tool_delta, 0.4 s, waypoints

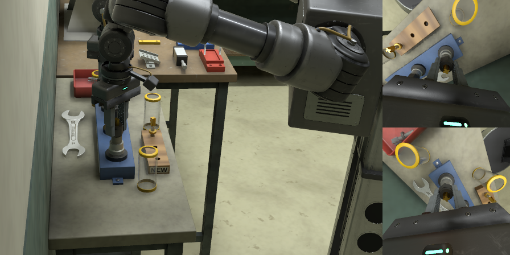R -164 675 1448, 0 100 0, 99 0 -16, 29. L -123 674 1211, 1 100 0, -59 0 -81, 29. Base. Camera 786, 3 48 88, 100 -7 0

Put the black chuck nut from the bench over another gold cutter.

R500502504500500500471 L503500504500500500471 B500500500
